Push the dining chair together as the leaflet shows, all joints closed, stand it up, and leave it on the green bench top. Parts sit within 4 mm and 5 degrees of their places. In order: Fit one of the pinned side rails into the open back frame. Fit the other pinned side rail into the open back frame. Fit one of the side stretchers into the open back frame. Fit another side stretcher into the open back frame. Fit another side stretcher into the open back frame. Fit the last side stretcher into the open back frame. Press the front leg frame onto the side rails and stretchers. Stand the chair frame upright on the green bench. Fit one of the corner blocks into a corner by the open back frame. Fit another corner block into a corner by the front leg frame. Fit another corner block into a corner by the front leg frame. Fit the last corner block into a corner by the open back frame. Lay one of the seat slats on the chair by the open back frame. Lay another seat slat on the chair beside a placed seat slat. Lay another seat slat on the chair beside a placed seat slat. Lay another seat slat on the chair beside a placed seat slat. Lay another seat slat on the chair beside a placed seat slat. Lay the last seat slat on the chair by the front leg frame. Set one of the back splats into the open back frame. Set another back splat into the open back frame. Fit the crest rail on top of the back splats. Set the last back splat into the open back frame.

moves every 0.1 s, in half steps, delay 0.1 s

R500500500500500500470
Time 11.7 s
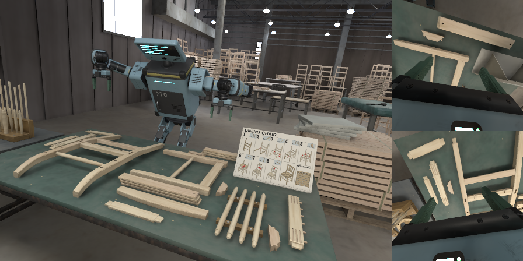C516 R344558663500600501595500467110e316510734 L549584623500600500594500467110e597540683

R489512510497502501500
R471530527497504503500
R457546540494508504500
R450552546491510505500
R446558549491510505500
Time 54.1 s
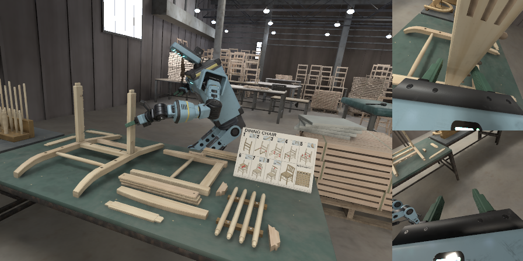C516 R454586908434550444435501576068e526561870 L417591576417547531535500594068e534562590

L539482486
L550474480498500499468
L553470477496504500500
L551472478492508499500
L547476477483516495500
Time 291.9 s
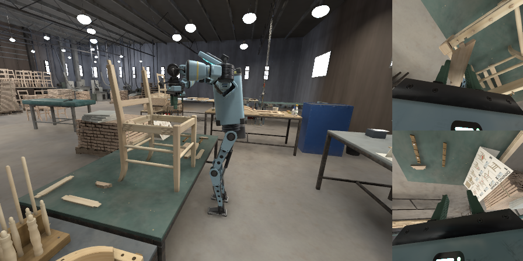C514 R452544753492586550402502482043e512472773 L467531518500600500449500586034e544478527

hold
hold
L493526512
L487556523500502500500
L486572524
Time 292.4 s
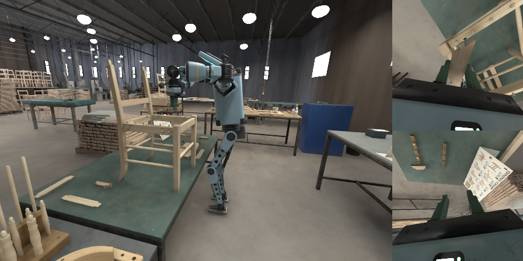C514 R452544753492586550402502482043e512472773 L466536520500600500449500586034e543479527

L489574519500502500500
L496568511
L498554503
L500530500
L500510500
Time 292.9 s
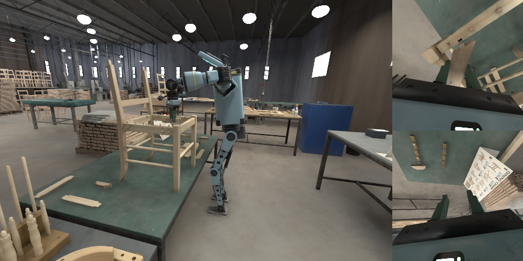C514 R452544753492586550402502482043e512472773 L465552523500600500450500586034e540482526

hold
hold
L500502500
L499506497
L497508496498498499500
L499508497
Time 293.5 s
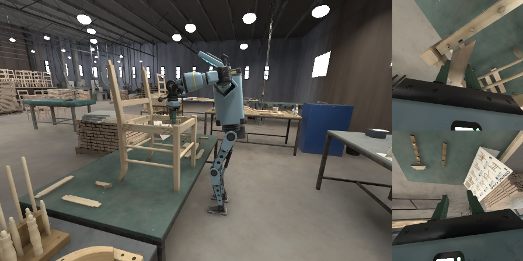C514 R452544753492586550402502482043e512472773 L464553522500600500449500586034e539482526

L501510498500500500500
L501510498
L500508500
L500506500
L500506500
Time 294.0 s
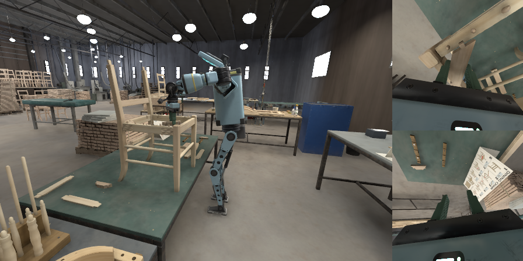C514 R452544753492586550402502482043e512472773 L464555522500600500449500586034e539483526

L500506500
L500508500
L500508500
L500508500
L500510500
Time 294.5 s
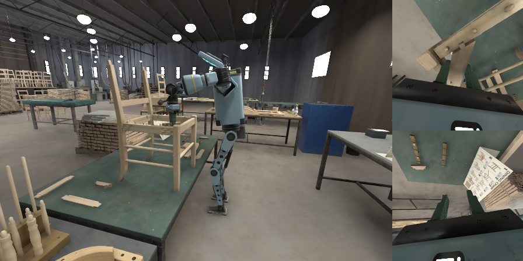C514 R452544753492586550402502482043e512472773 L464557522500600500449500586034e539483526

L500510500
L500510500
L500510500
L500510500
L500508500
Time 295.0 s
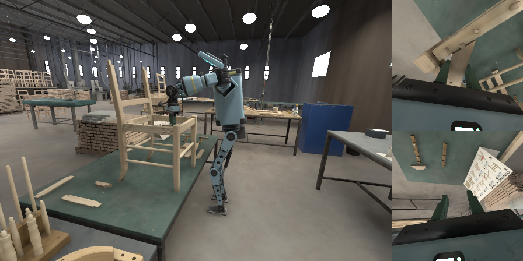C514 R452544753492586550402502482043e512472773 L464560522500600500449500586034e538484526

hold
hold
hold
L500500500500500500510
L500500500500500500509
hold
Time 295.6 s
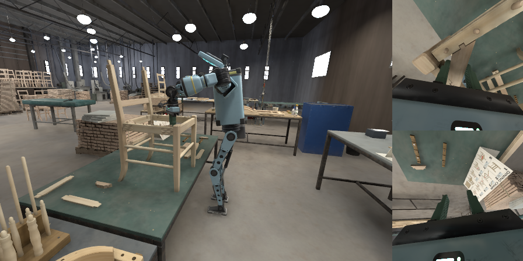C514 R452544753492586550402502482043e512472773 L464561522500600500449500586044e538484526

hold
hold
hold
L500496500
L500488500
L500476500
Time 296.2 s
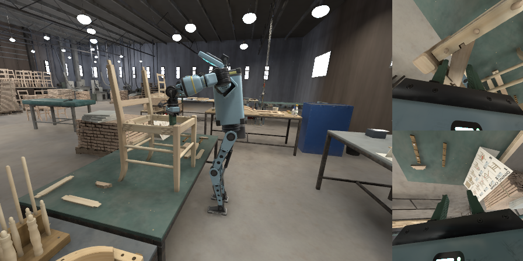C514 R452544753492586550402502482043e512472773 L464560522500600500449500586043e538484526

L500468500
L500472500
L500486500
hold
hold
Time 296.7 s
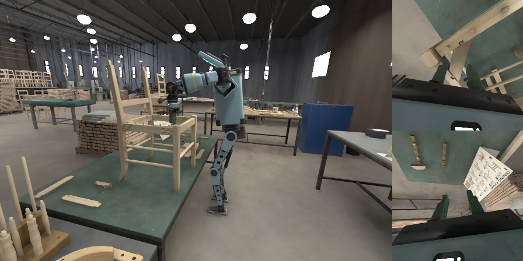C514 R452544753492586550402502482043e512472773 L464554522500600500449500586043e539482526

R501524507494494494516 L500480500
R503550515489486487500 L500462500
R507568524485480485500 L501452503
R510574528485478485500 L501456503
R513580530484478484500e512540532 L500474500
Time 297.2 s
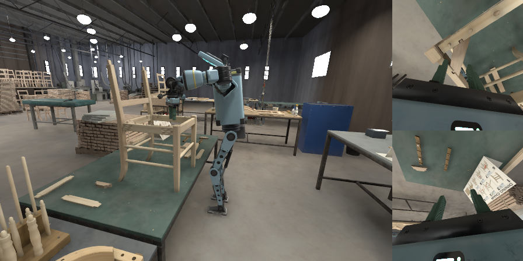C514 R454557757496591541405509469059e514480779 L464546523500600500449500586043e541481526

R517584532482476483500e517542532 L499492497
R520588534481474485500e521546537
R525590537482474488500e525548537
R532596541482474488500e528552536
R532588541482474492500e531546535
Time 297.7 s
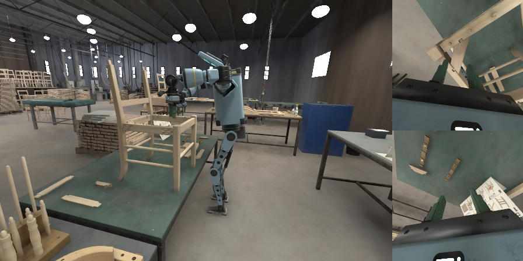C514 R460581767501597524417514446059e519493788 L464544522500600500449500586043e541481526

R538588539483472493500 L500500500
R544588540483472493500
R546582541485474494500
R552582543487476495500
R555580542489476499500e539534524
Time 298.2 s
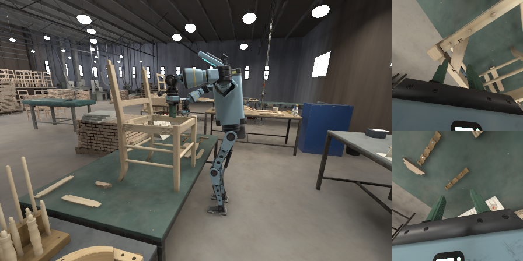C514 R472604778504599510434510426059e529505796 L464544522500600500449500586043e541481527

R556576543489474499500e539530524
R563572544491474500500e542530523
R567572544491476500500e546534524
R566562546493476501500e555536524
R573564545495476502500e556536522
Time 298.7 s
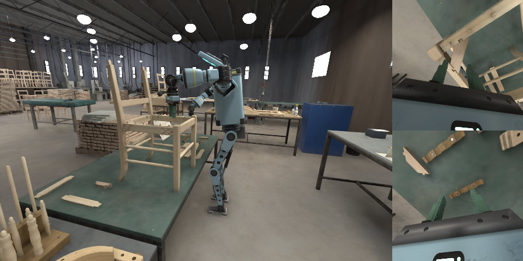C514 R489623789503600502453503412059e541514802 L464544522500600500449500586043e541481527

R575558546496476503500
R573552545496476503500
R578550545497478501500
R579544544499478502500
R577538543501478503500
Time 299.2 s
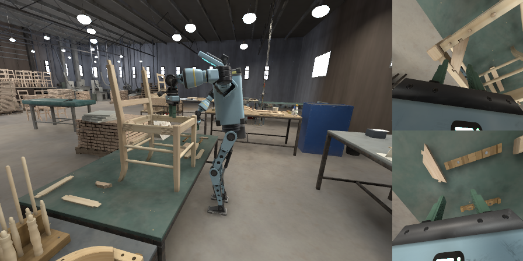C514 R510637801501600499473499404059e554520807 L464544522500600500449500586043e541481527

R573534541502480501500
R568530538502482501500
R559522530502484501500
R536512518502490501500
R512504507
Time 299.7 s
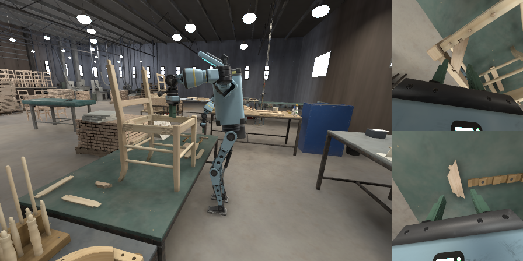C514 R526644810500600500488500401059e563521808 L464544522500600500449500586043e541481527

hold
hold
hold
hold
R501522498
R504544497498500499500
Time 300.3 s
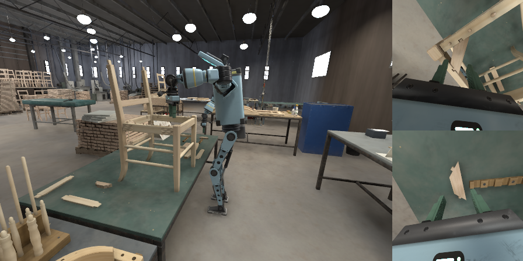C514 R526646810500600500488500401059e562523808 L464544522500600500449500586043e541481527

R505554498
R503552502
R502550501500498500500
R502546501
R500538500
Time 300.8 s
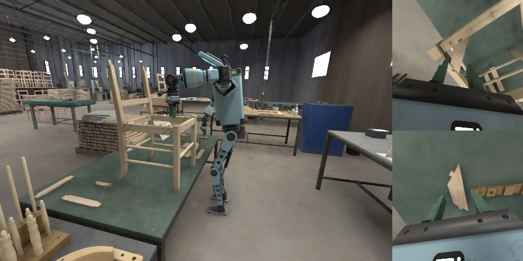C514 R527660810501600499489499401059e558534802 L464544522500600500449500586043e541481527

R500530500
R500516500
R500514500501500498460
R500514500504500497460
R502514505505502498460
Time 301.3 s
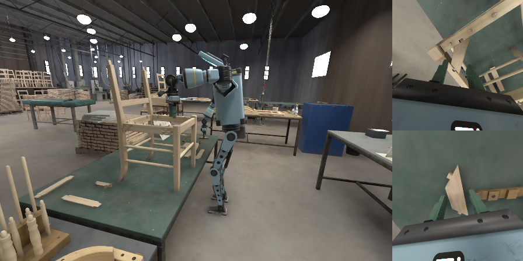C514 R527662807501600496490497401040e558537800 L464545522500600500449500586043e541481526

R501514519507502499460
hold
hold
R502514508503500499500
hold
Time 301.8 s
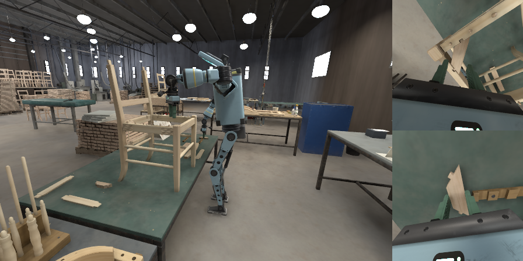C514 R527662809501600498489498401034e558537800 L464545522500600500449500586043e540481527

hold
hold
R502492508
R502468508
R497438501
R500420496
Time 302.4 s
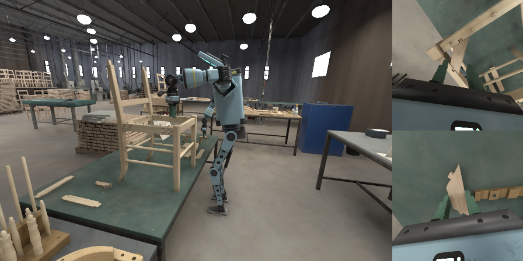C514 R527658810501600499489499401034e560531804 L464544523500600500449500586043e541481527

R494412485500502500500
R487412474e524434527
R474412460500504500500
R466416449498506499500
R462420440499506497500
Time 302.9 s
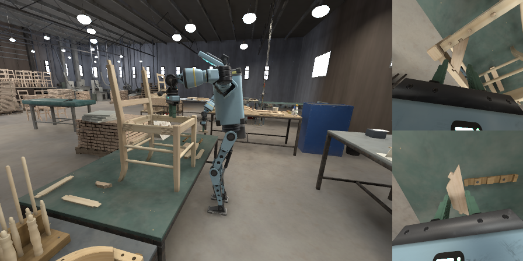C514 R523634804500600500487500401034e567515811 L464544522500600500449500586043e541481526

R458420436500504500500
R457424433500504500500
R456426432500504500500
R456428430e471480498
R455428429500502500500
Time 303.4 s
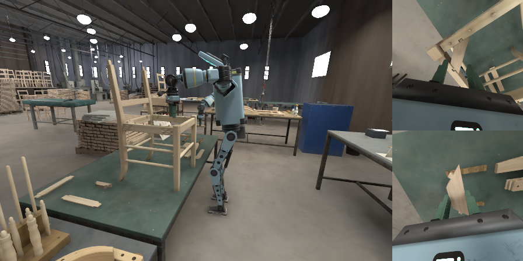C514 R511613786500600500482500402034e564509812 L464544522500600500449500586043e541481526

R455430429500504500500
R453432428498504499500
R454434426498504499500
R454434426500504500500
R454432426e436478478
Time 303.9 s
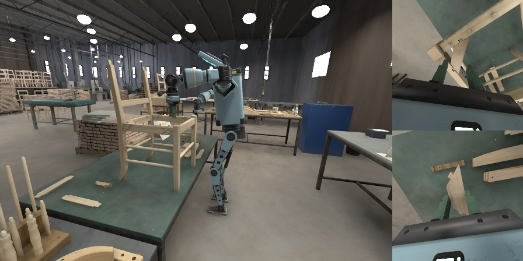C514 R499595767501600500479500402034e552505809 L464544522500600500449500586043e541481527

R453434428500502500500e434474475
R451434427500504500500
R452434425
R452434425500504500500
R452434425500504500500
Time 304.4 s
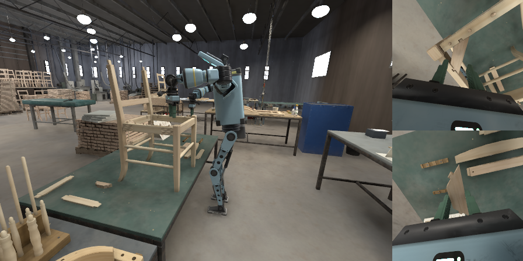C514 R486577747500600501477501403034e534499800 L464544522500600500449500586043e541481527

R452434425e436468451
R451434427500504500500e438466447
R451434427e443468443
R452436425500504500500e444472439
R452434425e448468437
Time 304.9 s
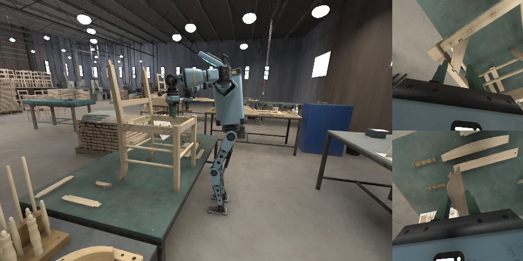C514 R473559728500600501473501404034e518490786 L464544522500600500449500586043e541481526

R456438427500504500500e452470434
R455434429e457470433
R454434431500504500500e462468429
R456440435
R457442437499504502500
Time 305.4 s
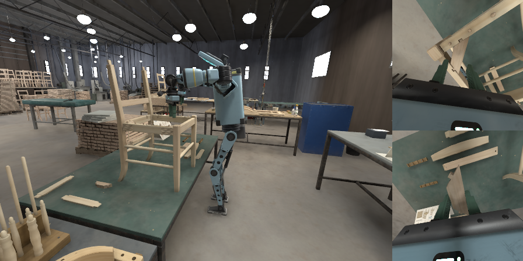C514 R460542709501600501470501405034e506482767 L464544522500600500449500586043e541481526

R462446445
R470452451
R482472471500502500500
R494490490
hold
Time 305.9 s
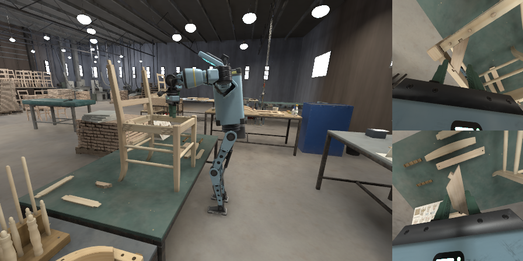C514 R452530697500600501467501405034e502479755 L464545522500600500449500586043e541481526

hold
R499500502
B499501499
B498504498
B497506496
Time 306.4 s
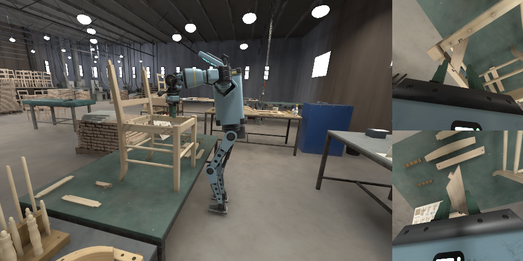C514 R453530697500600501467501405034e503479755 L464544522500600500449500586043e540481526

B496508495
B494510493
B493513491
R501500498 B492515490
B491517489
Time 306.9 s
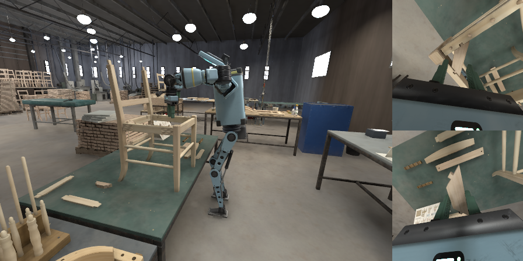C514 R455530694500600501465501406034e507479750 L462544519500600500452500588043e538481520

B489519487
B488522485
B487524484
B486525483
B485527482
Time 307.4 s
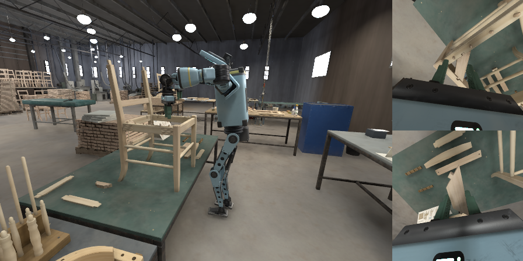C514 R460530687500600501460501408034e515479740 L457544512500600500456500590043e533481509

B485529481
B484531479
B483532478
B482534477
B481535476
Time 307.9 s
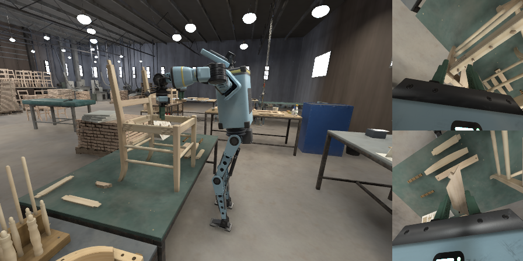C514 R465530677500600501453501412034e525479726 L450544503500600500463500593043e525481494

B480537476
B480537475
B480538474
B480539474
B479540474
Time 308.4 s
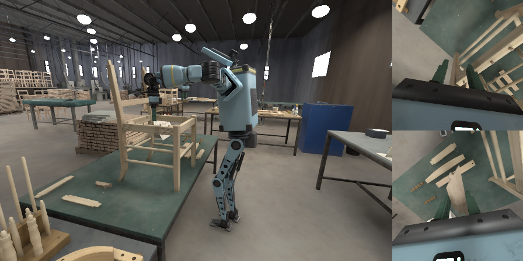C514 R472530665500600501445501416034e536479707 L440544493500600500472500596043e514481476

B479541473
B478541472
B478541472
B478541472
B478541473
